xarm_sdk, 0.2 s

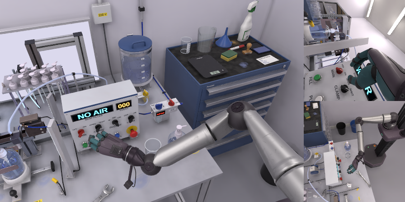R 622 407 1049, 90 29 -32, -1 75 66, 24, tips 15 27 124, 24 67 125, 6 66 125, -10 40 66, -21 39 59. Camera 29 418 1756, 69 -28 -67, -37 -93 0
arm.set_servo_cartesian([622.2, 407.2, 1049.1, 115.9, 43.1, 126.4])
arm.set_gripper_position(213)
arm.move_thumb(14.9, 27.3, 123.8)
arm.move_index(23.7, 66.5, 125.2)
arm.move_middle(6.1, 66.3, 124.8)
arm.move_ring(-10.1, 40.1, 65.8)
arm.move_little(-21.2, 39.4, 59.2)

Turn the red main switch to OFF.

arm.set_servo_cartesian([632.6, 443.7, 1031.2, 108.0, 42.0, 119.1])
arm.set_gripper_position(215)
arm.move_index(23.7, 66.4, 125.2)
arm.move_ring(-10.1, 40.2, 65.4)
arm.move_little(-21.6, 39.4, 58.6)
